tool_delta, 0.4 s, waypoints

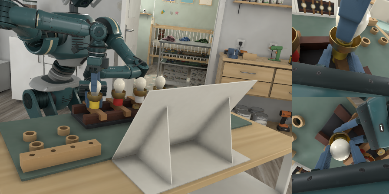R -163 299 1020, 0 100 0, 2 0 100, 43. L -164 369 1025, 23 38 -90, -97 -1 -25, 37. Base. Camera 444, 3 30 95, 100 -10 0

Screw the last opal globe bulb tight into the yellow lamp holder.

R500500500500500594490 L501500501500500500490 B501500500
